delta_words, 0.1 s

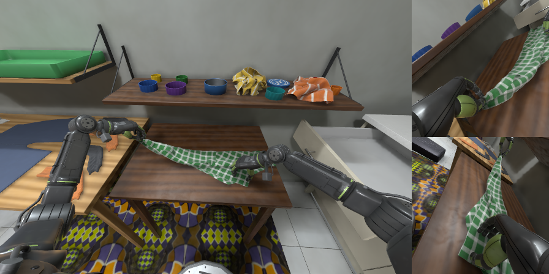R 170 570 381, 1 100 0, -89 1 45, 47, tips 15 16 124, 21 78 125, 4 77 126, -13 78 121, -28 80 109. L -325 442 505, 16 97 21, -61 26 -75, 0, tips 21 -55 120, 20 -69 125, 4 -43 122, -13 -54 121, -28 -56 109. Base. Head 10 40. Camera 1342, 0 65 76, 100 0 0

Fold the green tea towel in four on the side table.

R down 1 tipaway 0 open 1t499500500i500500500m500500500r500500500l500500500 L right 0t498482489i500516496m501502498r500500500 B500500500 E501500
